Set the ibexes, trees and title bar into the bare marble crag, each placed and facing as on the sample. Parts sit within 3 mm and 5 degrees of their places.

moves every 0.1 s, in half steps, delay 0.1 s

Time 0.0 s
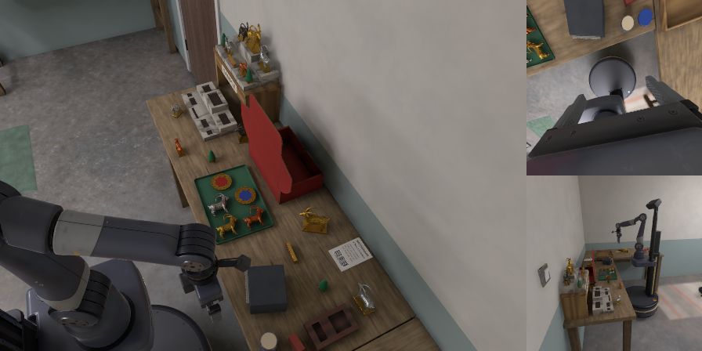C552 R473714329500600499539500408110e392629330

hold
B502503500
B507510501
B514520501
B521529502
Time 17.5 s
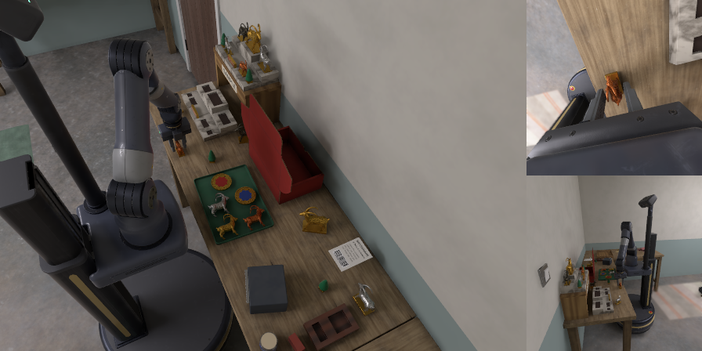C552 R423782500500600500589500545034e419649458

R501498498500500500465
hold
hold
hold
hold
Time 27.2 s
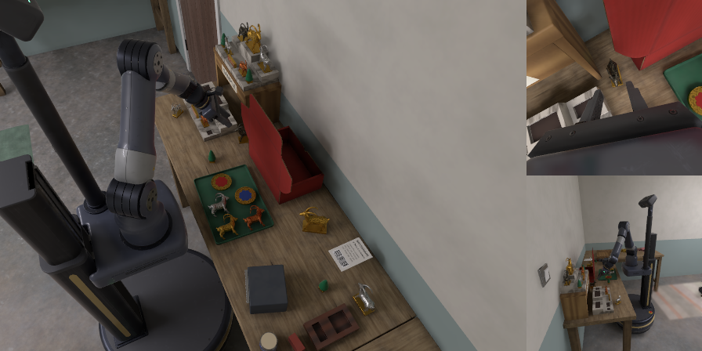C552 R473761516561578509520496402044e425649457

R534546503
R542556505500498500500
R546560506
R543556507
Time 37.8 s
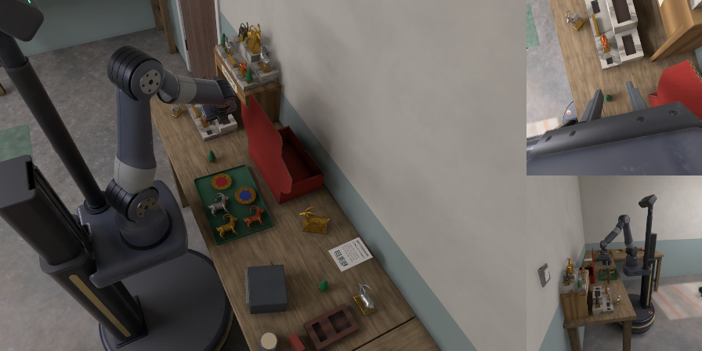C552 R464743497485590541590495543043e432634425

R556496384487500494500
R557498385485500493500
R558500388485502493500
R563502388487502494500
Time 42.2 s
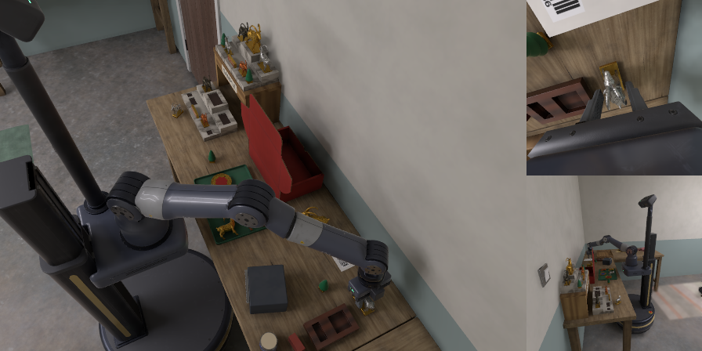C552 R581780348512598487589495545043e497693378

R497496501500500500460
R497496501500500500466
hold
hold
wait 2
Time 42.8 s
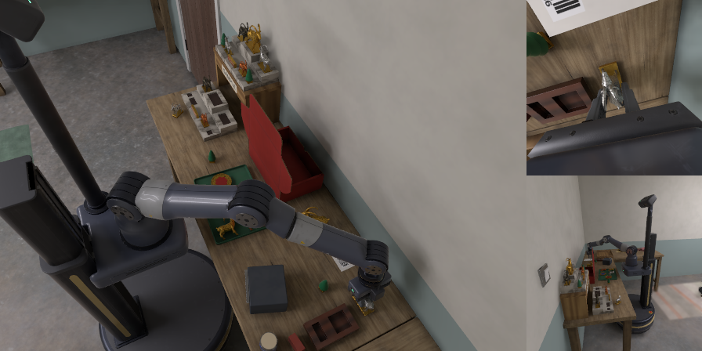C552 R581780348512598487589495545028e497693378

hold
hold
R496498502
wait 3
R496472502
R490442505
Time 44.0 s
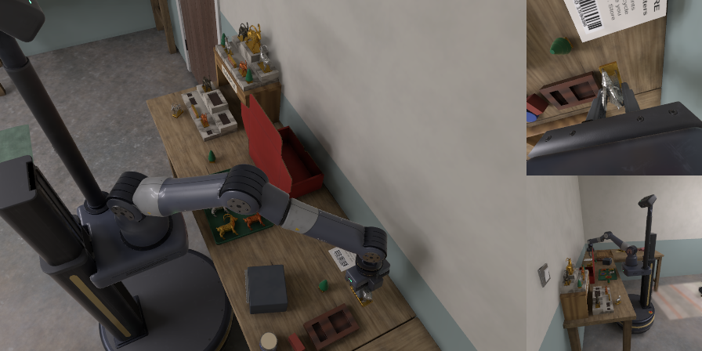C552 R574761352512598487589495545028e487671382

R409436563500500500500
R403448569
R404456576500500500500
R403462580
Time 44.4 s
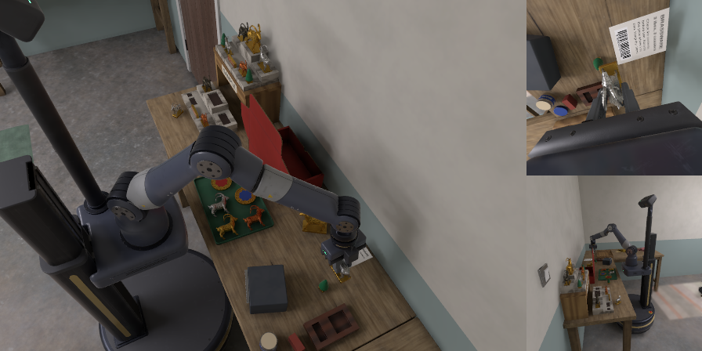C552 R555749366513598486589494545028e470650390

R405470584500500500500
R409476586499500497500
R414480590
R415482595
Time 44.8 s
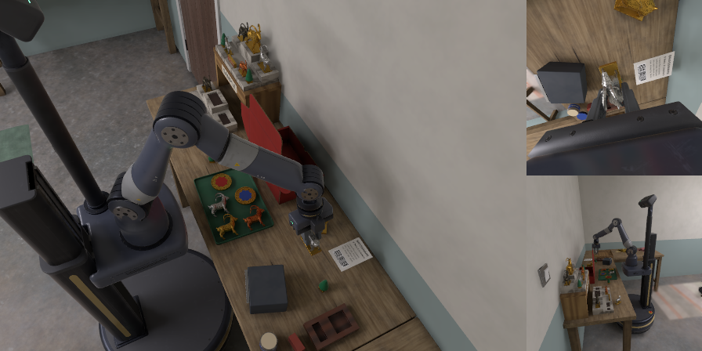C552 R535743384515598486589493545028e452638399

R419486596500502500500
R420488598
R424490599
R428492601501500498500
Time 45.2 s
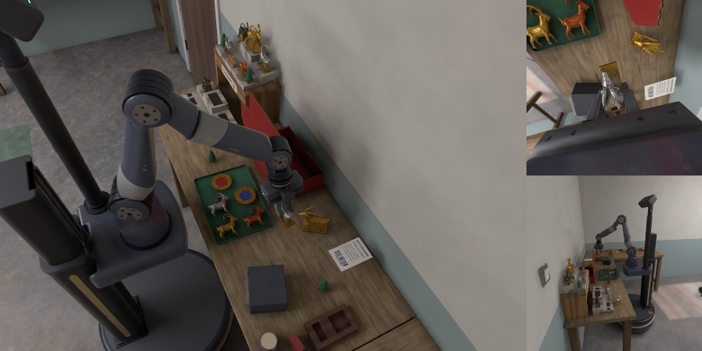C552 R517740406515598485590493544028e438633406

R433494604
R435494605
R437494609500500500500
R440496611
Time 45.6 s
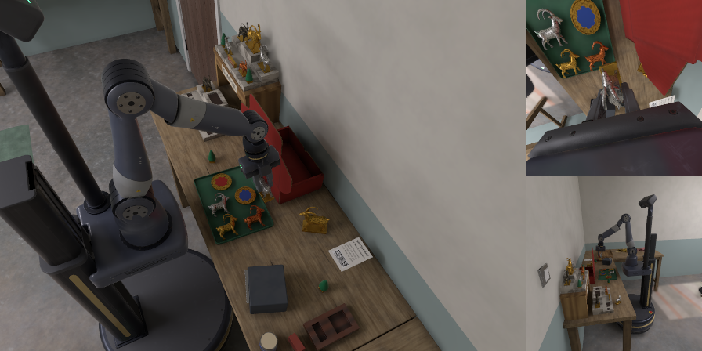C552 R502739428517597485589492544028e429631410

R444498614500500500500
R445498615
R448500614501500498500
R451500616
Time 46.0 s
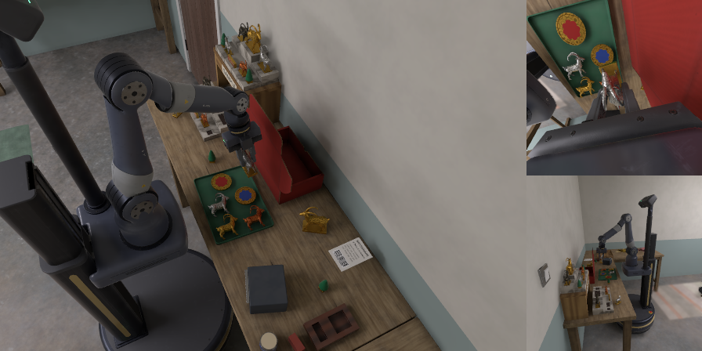C552 R490739453518597484589491544028e429632417

R455502618500500500500
R456504619500500500500
R459504619501500498500
R462506618
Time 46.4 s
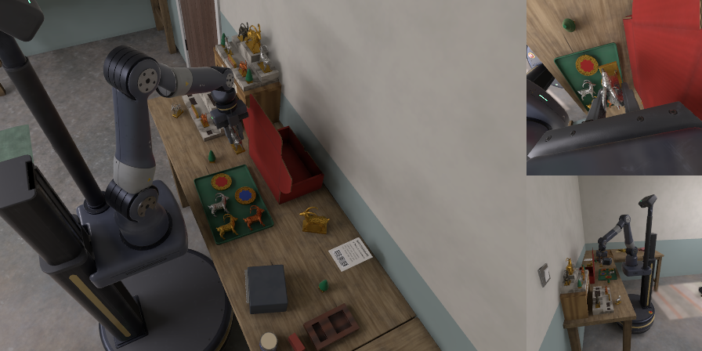C552 R480740478519597484589490544028e431636430

R463510621500500500500
R464512622498500499500
R465516620
R469522618501500498500
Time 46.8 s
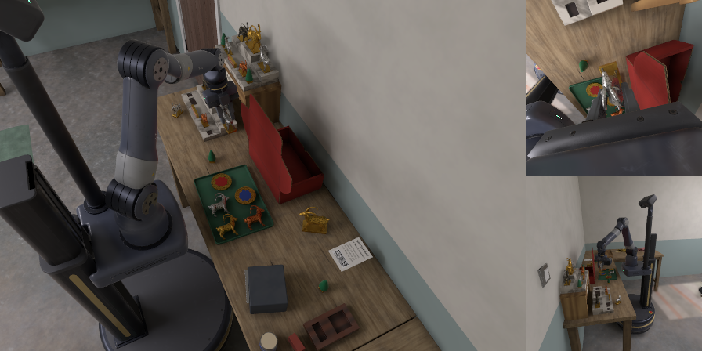C552 R472742505520596483589490544028e432645449

R473530616
R475540610
R479558596
R485572576
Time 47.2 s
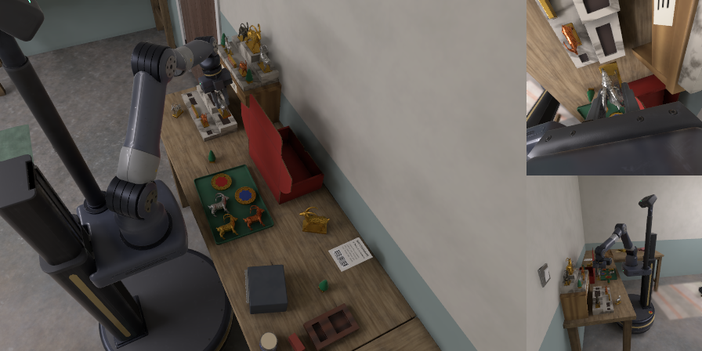C552 R466751529520596483589489544028e432660467

R492568545501500498500
R498552518
R498526503
R498508499
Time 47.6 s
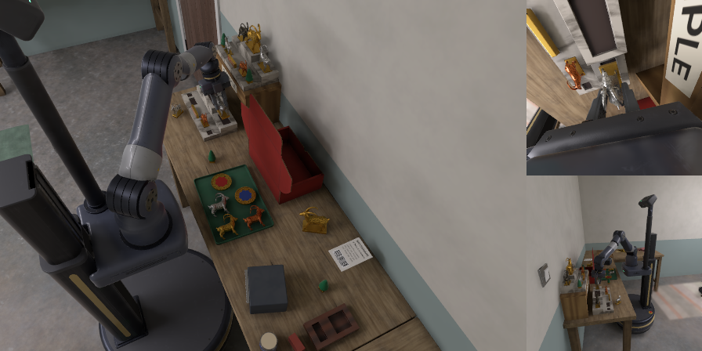C552 R464764538521596483589488544028e432669474

hold
hold
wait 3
R502496497
hold
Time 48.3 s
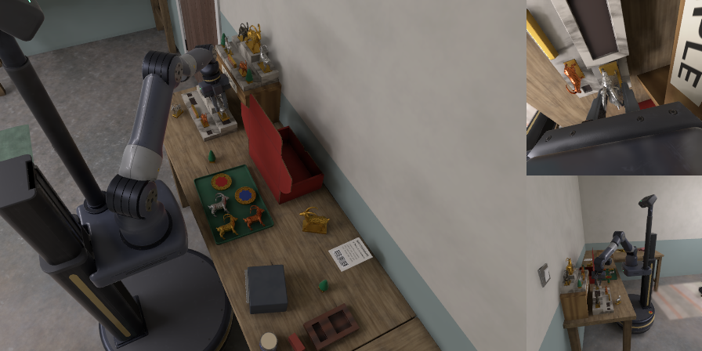C552 R464765538521596483589488544028e432669474

hold
hold
R502498494501500498500
R505498492502500497500
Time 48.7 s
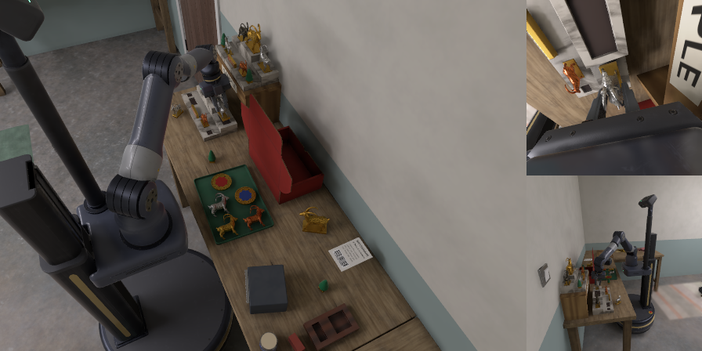C552 R465765538521596483589488544028e432669474

R505498492
R503498495
hold
R499500497
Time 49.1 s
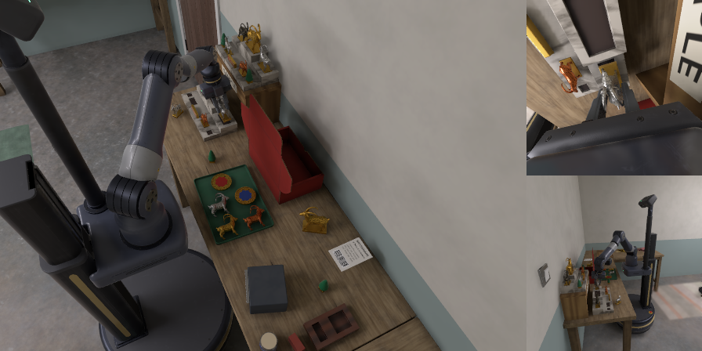C552 R466765537522596484589487544028e433668474

hold
R499500497
R499502497
R499506497
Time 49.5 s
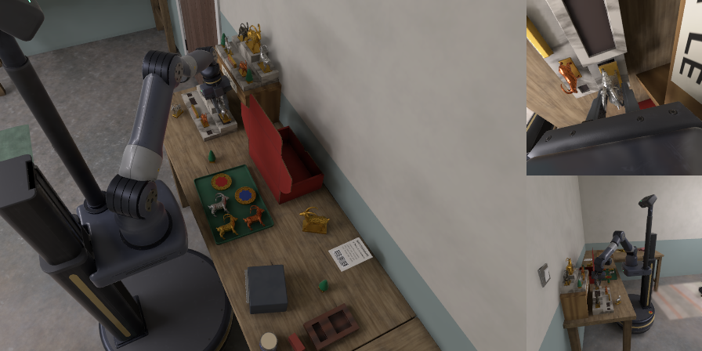C552 R466766537522596484589487544028e433669474

R497504498
R496502500
R496500502498500506500
R501500503498500511500
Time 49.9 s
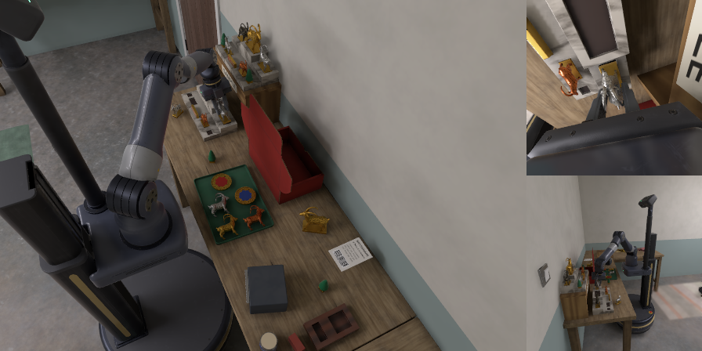C552 R465768537521596483589489544029e433670475

R503502499500500512500
R504502498505500510500
R503504495507500507500
R502504494507500504500
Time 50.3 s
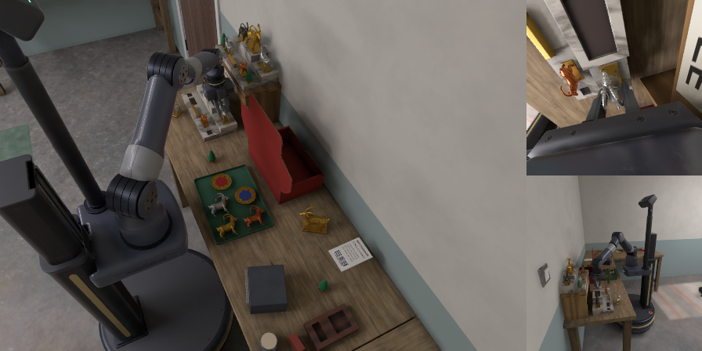C552 R466769537513598485590495544028e436670474

hold
hold
hold
R499500497501500498515
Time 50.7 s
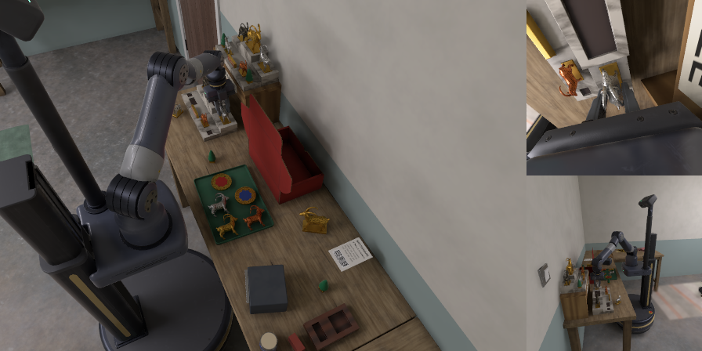C552 R466769537512598487590495544028e436670474

hold
R499498497500500500500
hold
R499486497
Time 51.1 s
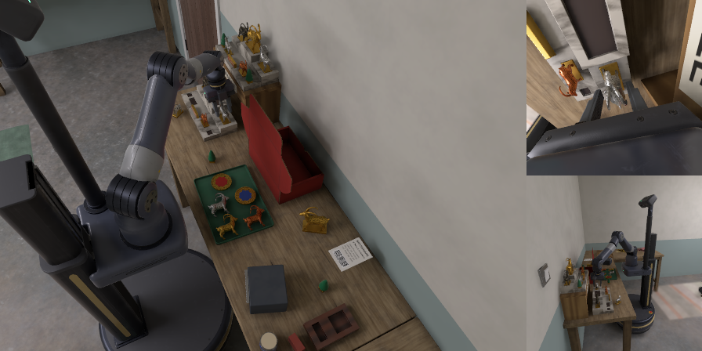C552 R466770537513598487590494544043e436669474

R498464496
R496432495500500500508
R496406495
R498388492500498500500
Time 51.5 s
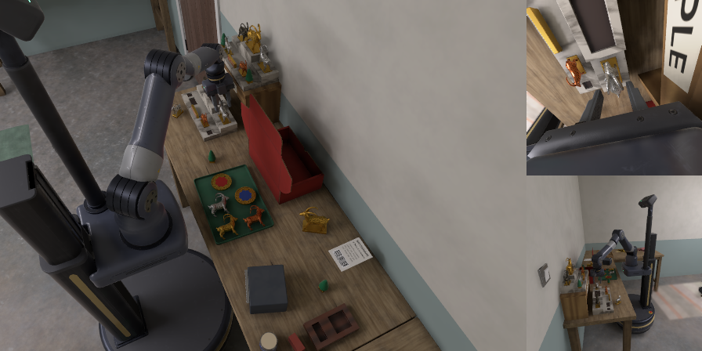C552 R466757536513598487590494543052e435664470

R504382483500496500500
R513382473502494501500
R523390457501490503500
R531398444499486502500
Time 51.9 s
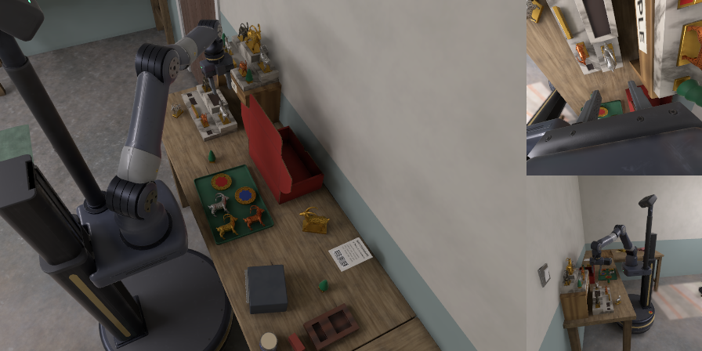C552 R468734532513599488588494547051e433656463

R539410432499484502500
R547422423501482503500
R552430415501482503500
R556440413499482502500
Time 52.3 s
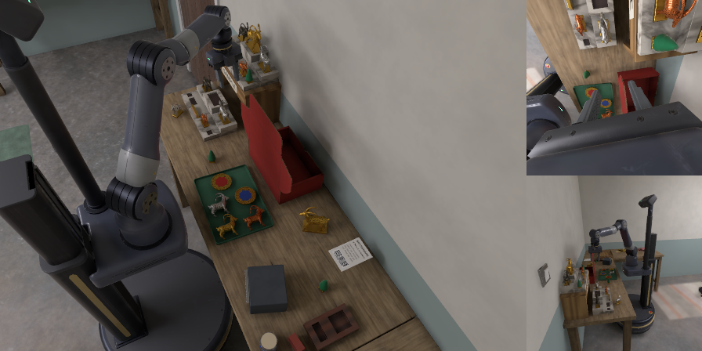C552 R478714515512599490581496559051e434643445

R560446410499482502500
R563454410499482502500
R565456406499482502500
R565460406499482502500
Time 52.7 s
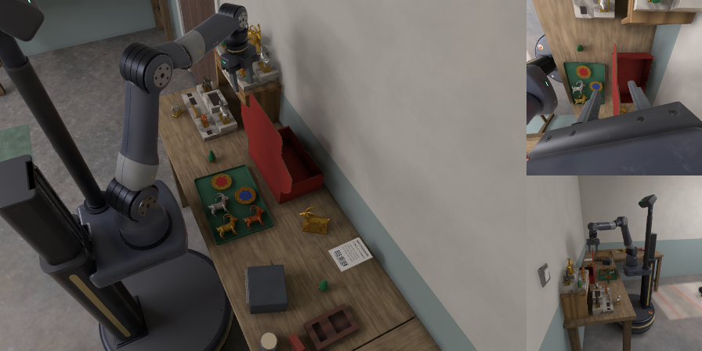C552 R492703496511599491572498570051e435637432

R568464406499482502500
R570468407499480502500
R568474408499482502500
R570478407499482502500
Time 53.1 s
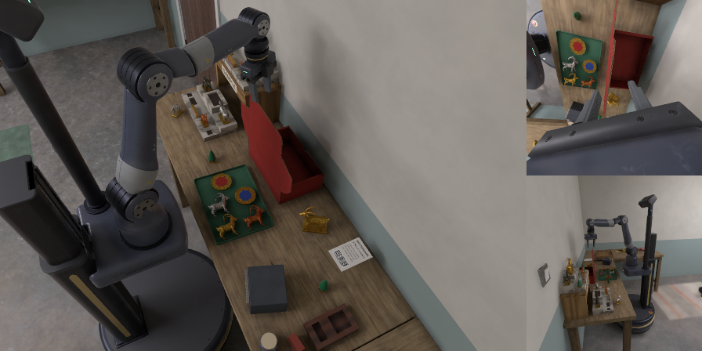C552 R505697478511599492562499578051e437636425

R571482405499482502500
R572488403499482502500
R571498405499482502500
R572508403497480501500
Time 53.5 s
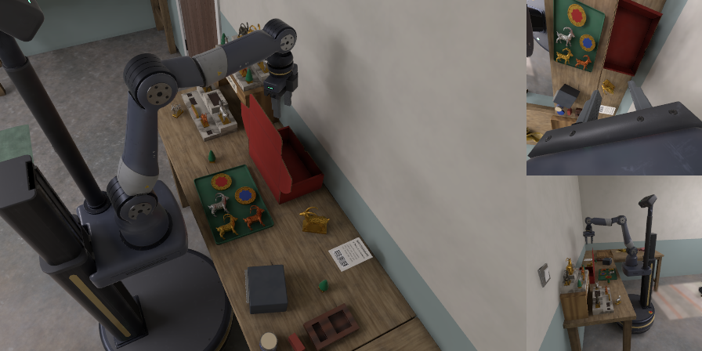C552 R523694455509599494550501587051e443636418

R569520404497480501500
R565534411499482502500
R561550413499482502500
R555564421497482501500
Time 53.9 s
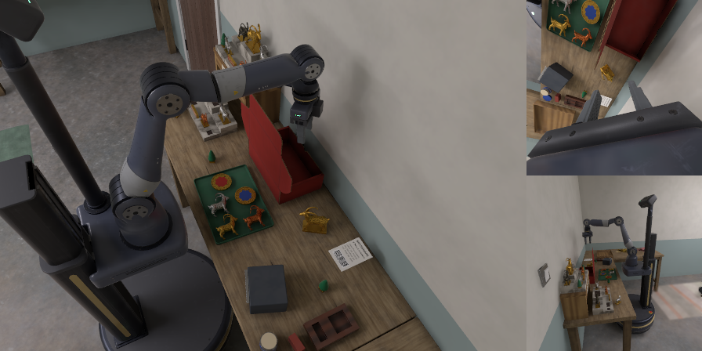C552 R537702435508599494537502593051e451638413

R549580427497482501500
R541594441497482501500
R531602451498482499500
R523608460500482500500
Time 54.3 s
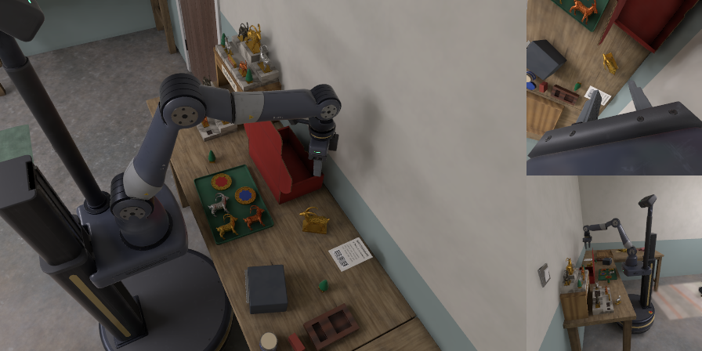C552 R546719423508599494525504597051e458642411

R517612470499486502500
R511614479497488501500
R506608487498492499500
R503590492500496500500
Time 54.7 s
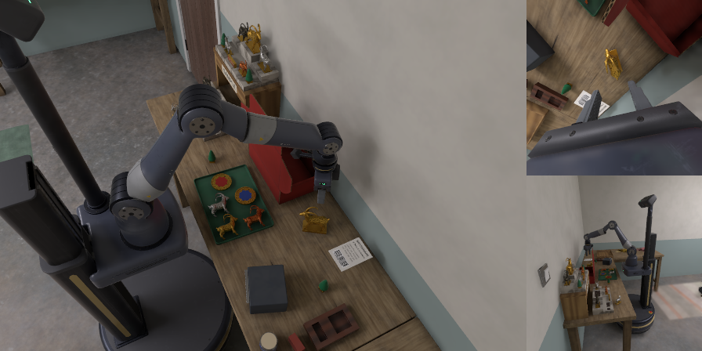C552 R550746416508600494514505599051e470649409

R500568496500498500500
R501540498
R498514499
hold
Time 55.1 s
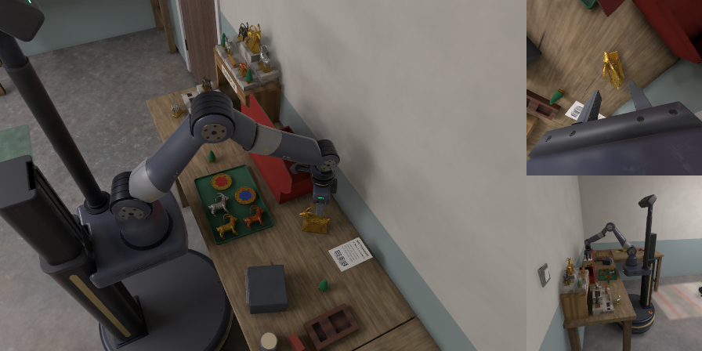C552 R550757416507600494513505599051e474653410

hold
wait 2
R497498501
hold
hold
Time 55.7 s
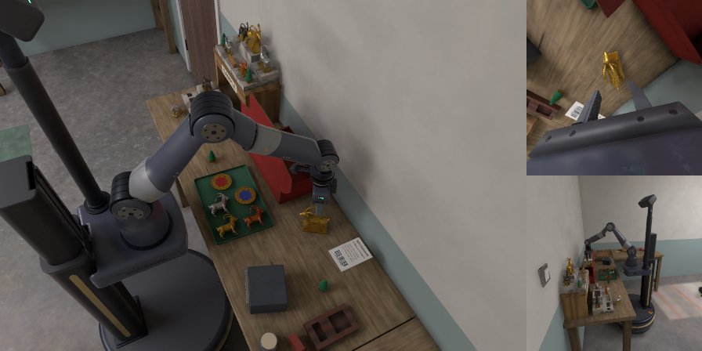C552 R550756416508600494513505599051e474653410

hold
R499514497
R500530496500498500500
R500548496
R500558496
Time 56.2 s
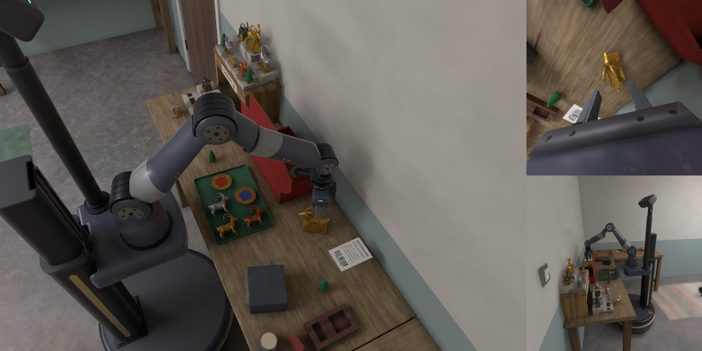C552 R550761416507600494513505599051e475654410

R499564494
R499560494
R498548496
R497530498
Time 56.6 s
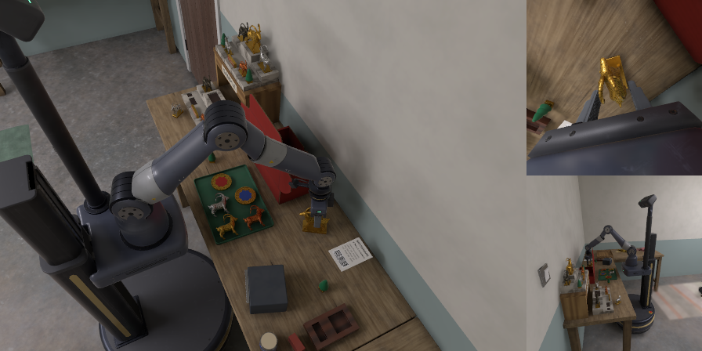C552 R550775415507600494512505599051e482661410

R498514499
hold
hold
R498498499501500498460
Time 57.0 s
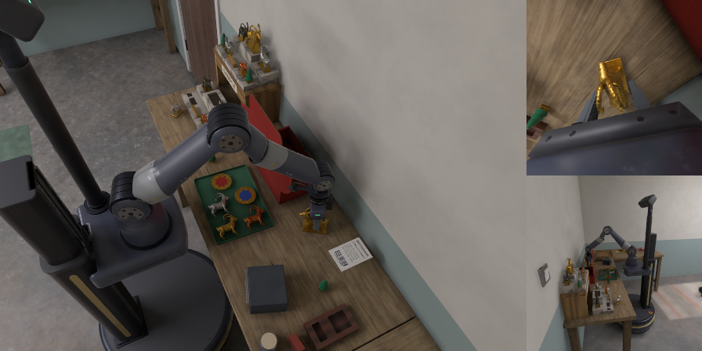C552 R550777415507600494513505599051e482662410

R498498499501500498460
R498498499500500500460
R498498499500500500460
R498498499500500500490
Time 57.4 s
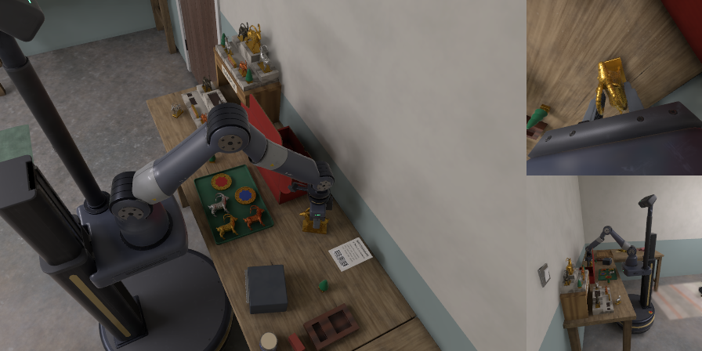C552 R550777415508600494513505599036e482662410

R498498499500500500490
R498498499500500500490
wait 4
R498474499
R495446497
R485412490500506500500
R470394483500516500500
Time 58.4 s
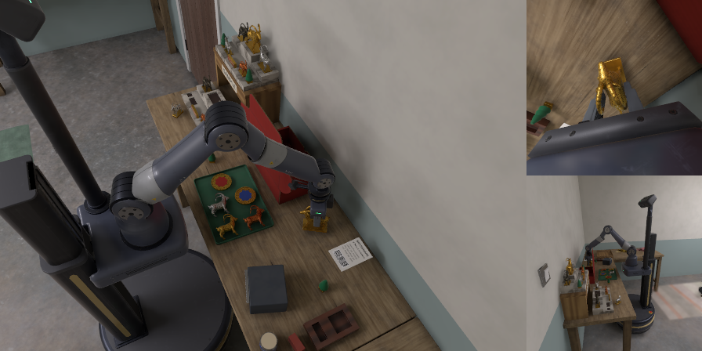C552 R549770414508600494513505599036e477656409

R450392475498530499500
R431404470498540499500
R416422472500550500500
R409440479500558500500
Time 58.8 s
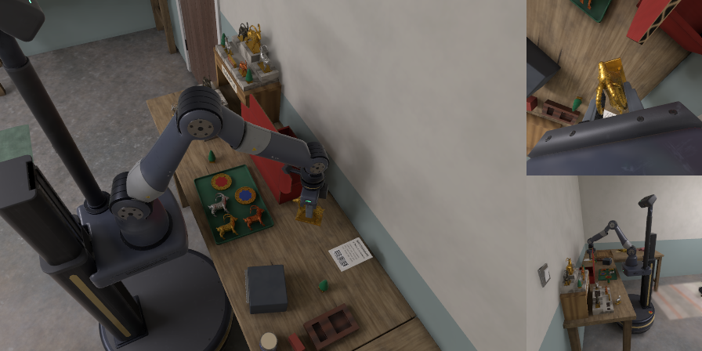C552 R538749409507599491537505593036e461643406

R403452492499564502500
R401462505499562502500
R402472520499562502500
R403478533500562500500
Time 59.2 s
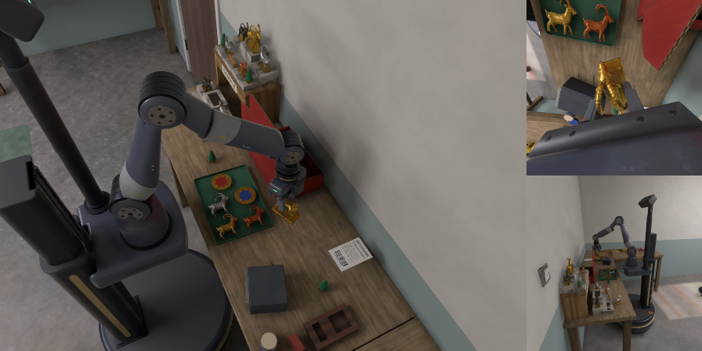C552 R517740408502599489574506566036e443634406

R409482546499564502500
R412486555499562502500
R417490566499562502500
R422492573501564503500
